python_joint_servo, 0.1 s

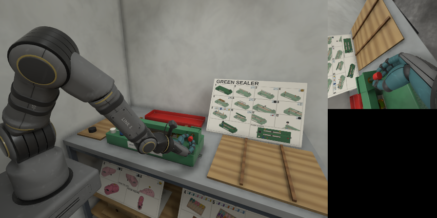R joints 97 36 44 130 -26 -30 120, 420 -327 99, 100 -3 -2, -3 -62 -78, 17, tips 13 24 105, 20 55 105, 6 52 104. Torso joints 557. Base. Camera -125 -499 437, 84 43 -34, 44 -90 -3
arm.servo_j([1.696, 0.623, 0.776, 2.268, -0.454, -0.518, 2.102])
arm.gripper.move(0.017)
arm.move_thumb(0.013, 0.024, 0.105)
arm.move_index(0.020, 0.055, 0.105)
arm.move_middle(0.006, 0.052, 0.104)
torso.move(0.557)
base.move(0.000, 0.000, 0.000)

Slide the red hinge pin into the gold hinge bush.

arm.servo_j([1.773, 0.605, 0.797, 2.305, -0.524, -0.513, 2.135])
arm.gripper.move(0.019)
arm.move_index(0.020, 0.054, 0.105)
arm.move_middle(0.006, 0.056, 0.105)
